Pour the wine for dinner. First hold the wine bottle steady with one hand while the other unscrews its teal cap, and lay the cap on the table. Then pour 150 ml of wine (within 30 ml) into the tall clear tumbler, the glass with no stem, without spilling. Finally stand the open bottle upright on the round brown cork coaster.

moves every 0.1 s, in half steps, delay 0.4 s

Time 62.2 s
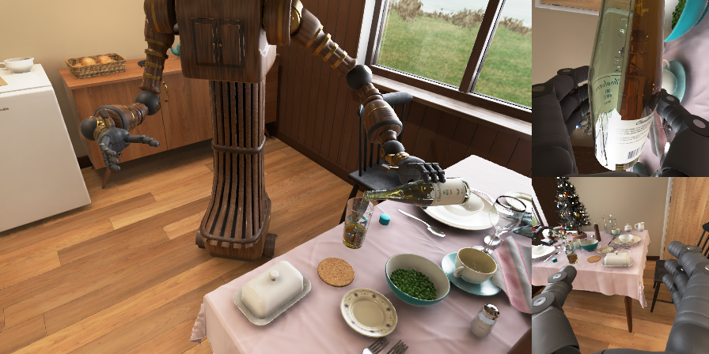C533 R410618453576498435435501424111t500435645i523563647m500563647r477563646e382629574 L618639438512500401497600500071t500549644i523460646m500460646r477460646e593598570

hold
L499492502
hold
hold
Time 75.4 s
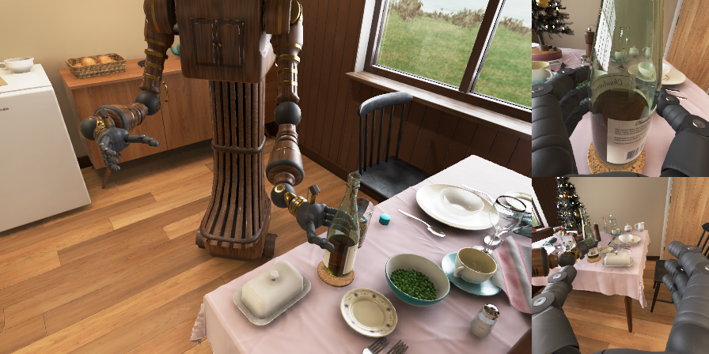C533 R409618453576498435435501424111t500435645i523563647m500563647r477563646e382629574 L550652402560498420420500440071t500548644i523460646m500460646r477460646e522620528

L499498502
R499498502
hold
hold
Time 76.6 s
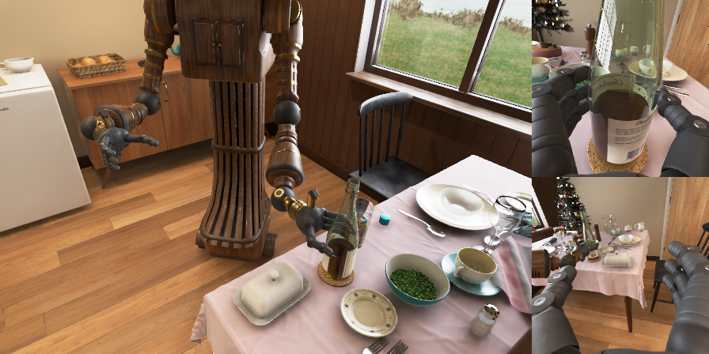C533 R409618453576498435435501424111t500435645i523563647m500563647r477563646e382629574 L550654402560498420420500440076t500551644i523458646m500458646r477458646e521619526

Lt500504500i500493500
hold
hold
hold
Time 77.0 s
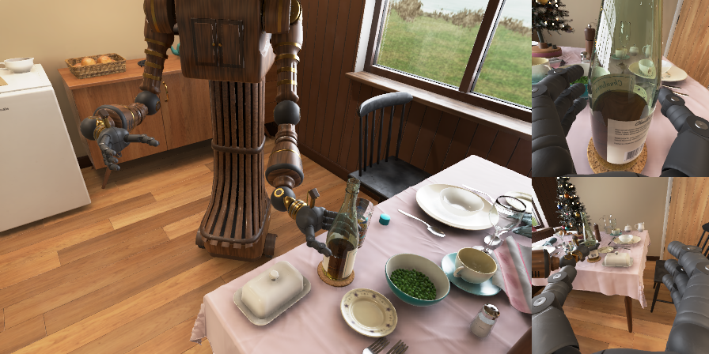C533 R409618453576498435435501424111t500435645i523563647m500563647r477563646e382629574 L550654402560498420420500440098t500560644i523445647m500444647r477444647e521619526

hold
hold
hold
hold
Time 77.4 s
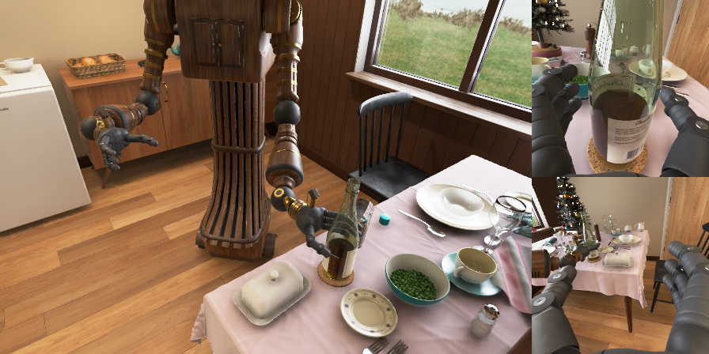C533 R409618453576498435435501424111t500435645i523563647m500563647r477563646e382629574 L550654402560498420420500440100t500560644i523442647m500442646r477442646e521619526

hold
hold
L499500504
L492500512
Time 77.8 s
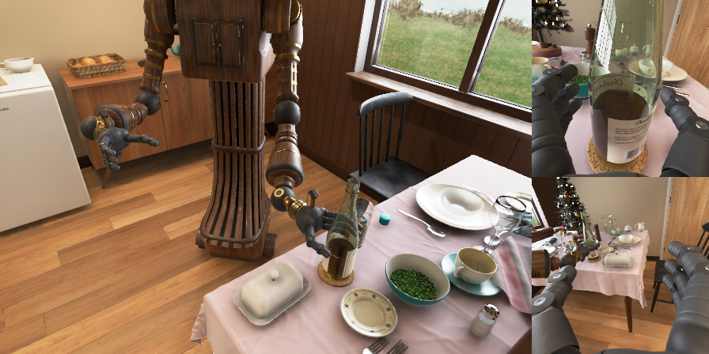C533 R409618453576498435435501424111t500435645i523563647m500563647r477563646e382629574 L550654402560498420420500440100t500560645i523442647m500442646r477442646e521619526

L483500526
L472498539
L461496550
L454490554
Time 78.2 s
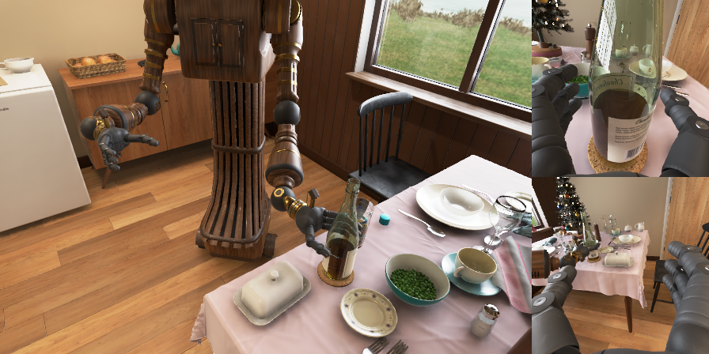C533 R409618453576498435435501424111t500435645i523563647m500563647r477563646e382629574 L549655403560498420420501440100t500560645i523442647m500442646r477442646e521620528

L450484552
L445480547
L447478543
L450478540
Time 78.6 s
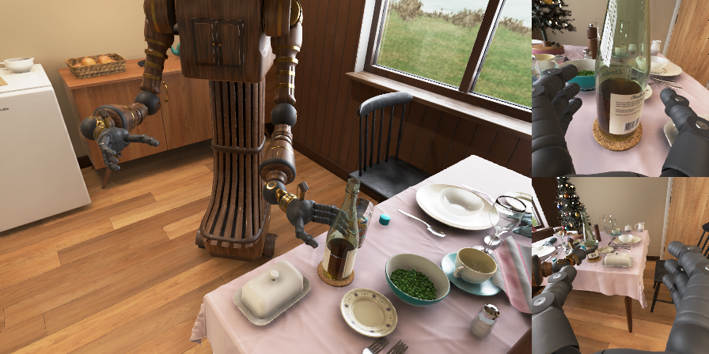C533 R409618453576498435435501424111t500435645i523563647m500563647r477563646e382629574 L541654413560498420420501440100t500560645i523442647m500442646r477442646e518627540

L462482531
L474488520
L486492510
L496498505
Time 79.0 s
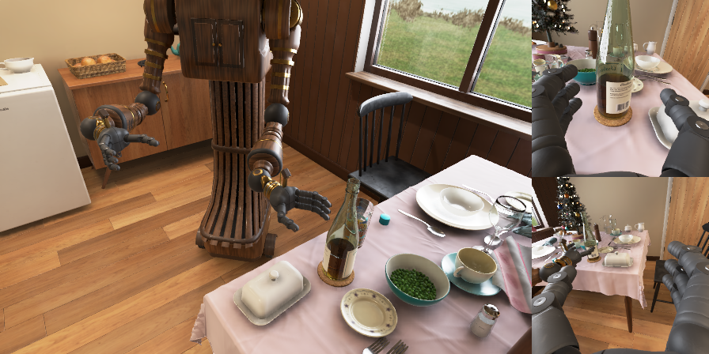C533 R409618453576498435435501424111t500435645i523563647m500563647r477563646e382629574 L530649423560498420420501440100t500560645i523442647m500442646r477442646e512631552

hold
hold
hold
hold
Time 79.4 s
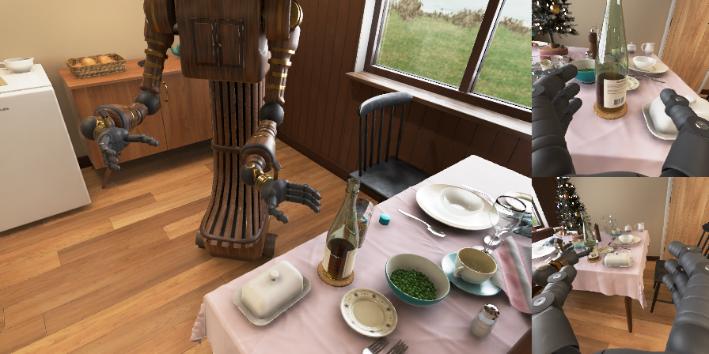C533 R409618453576498435435501424111t500435645i523563647m500563647r477563646e382629574 L526647426560498420420500440100t500560644i523442647m500442646r477442646e509632555

hold
L499500497
hold
hold
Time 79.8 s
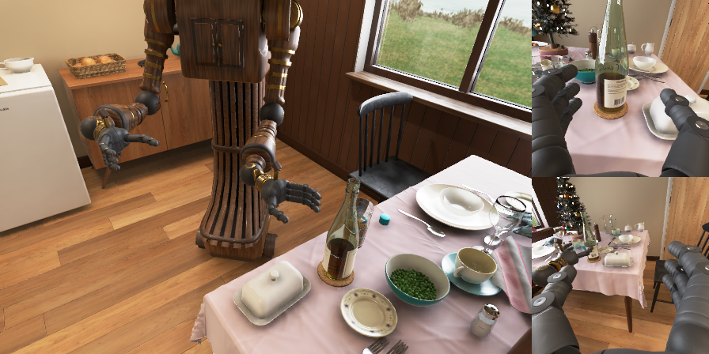C533 R409618453576498435435501424111t500435645i523563647m500563647r477563646e382629574 L526648426560498420420500440100t500560644i523442647m500442646r477442646e509632555

hold
hold
hold
hold
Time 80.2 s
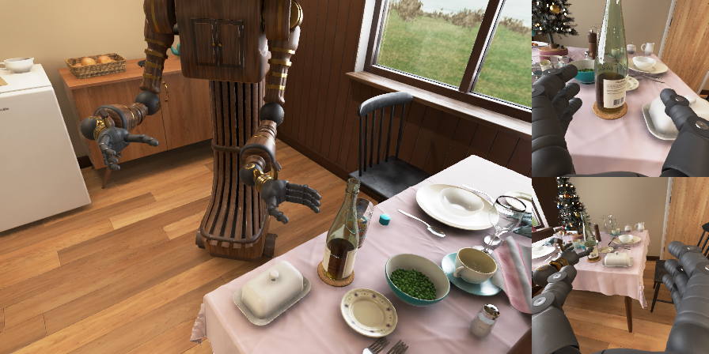C533 R409618453576498435435501424111t500435645i523563647m500563647r477563646e382629574 L526648425560498420420500440100t500560645i523442647m500442646r477442646e509632554

hold
hold
hold
hold
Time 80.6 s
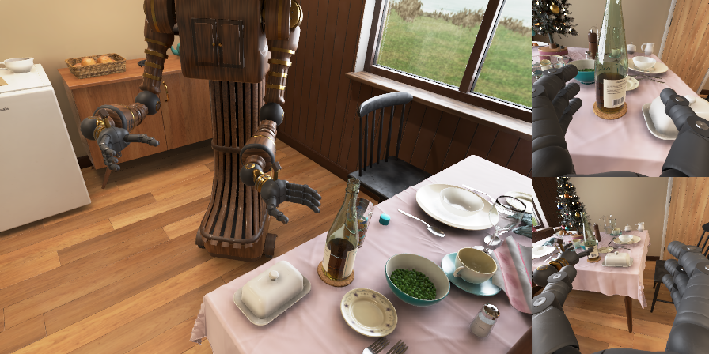C533 R409618453576498435435501424111t500435645i523563647m500563647r477563646e382629574 L526648425560498420420500440100t500560644i523442647m500442646r477442646e509632554

hold
hold
hold
hold
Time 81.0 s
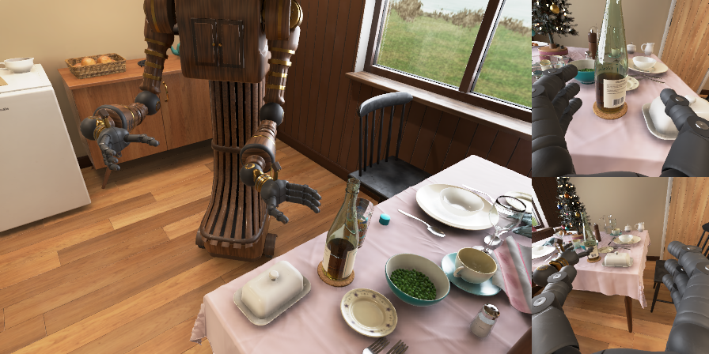C533 R409618453576498435435501424111t500435645i523563647m500563647r477563646e382629574 L526648425560498420420500440100t500560645i523442647m500442646r477442646e509632554

hold
hold
hold
hold
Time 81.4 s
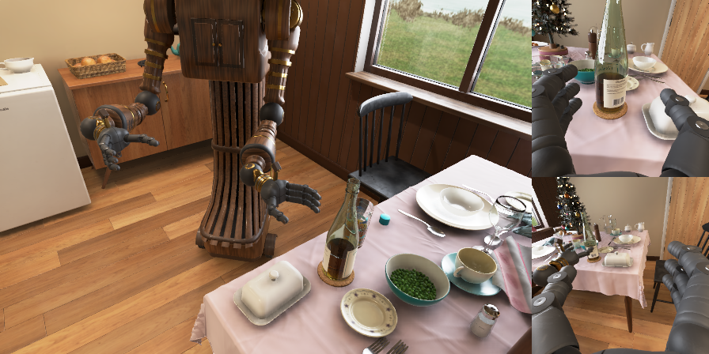C533 R409618453576498435435501424111t500435645i523563647m500563647r477563646e382629574 L526648425560498420420500440100t500560645i523442647m500442646r477442646e509632554

done
